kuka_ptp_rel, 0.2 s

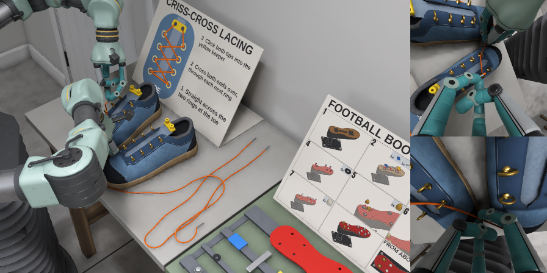R joints 102 21 -100 113 -111 79 3, 443 15 45, 11 24 -97, -38 -89 -26, 16, tips 0 24 114, 8 3 144, -13 8 146. L joints 101 42 -89 97 -90 97 -118, 480 129 132, -13 -43 -89, -78 -51 36, 9, tips 0 -27 101, 6 -1 144, -5 -1 144. Torso joints 202. Base. Camera 460 -954 1000, 18 69 -70, 97 -26 0

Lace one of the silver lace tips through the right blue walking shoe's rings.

R: PTP_REL {A1 -0.04, A2 0.05, A3 -0.01, A4 -0.09, A5 0.04, A6 -0.03, A7 -0.13}
R: GRIP(28.7)
R: SET_index({index_x 4.6, index_y 5.5, index_z 2.1})
L: PTP_REL {A1 -0.01, A2 -0.10, A3 -0.03, A4 -0.15, A5 0.00, A6 0.03, A7 -0.06}
L: GRIP(15.7)
